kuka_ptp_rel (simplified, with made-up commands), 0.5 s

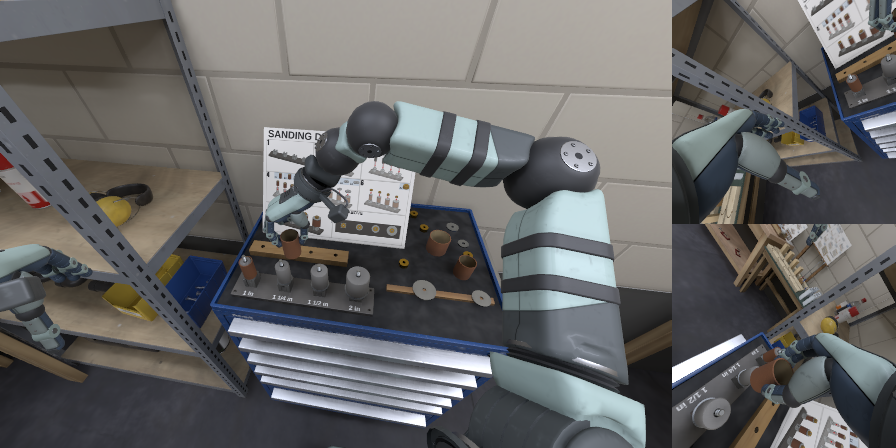R joints 125 40 77 101 54 -29 -80, 479 -83 188, -1 0 -100, 37 93 -1, 29, tips 13 16 104, 20 58 105, 5 57 105, -8 36 47. L joints 169 45 60 126 73 -23 -12, 399 199 272, 1 -1 -100, -100 0 -1, 81, tips 13 10 103, 18 -89 104, 3 -89 105, -11 -90 102. Torso joints 770. Base. Camera 130 -32 548, 67 -29 -68, -39 -92 0

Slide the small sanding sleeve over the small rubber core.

R: PTP_REL {A1 -2.26, A2 -4.73, A3 -0.90, A4 -3.89, A5 -2.27, A6 1.53, A7 0.29}
R: GRIP(13.9)
R: SET_thumb({thumb_x -1.7, thumb_y 0.3, thumb_z 0.6})
L: PTP_REL {A1 0.07, A2 0.06, A3 0.02, A4 0.08, A5 0.03, A6 -0.03, A7 0.03}
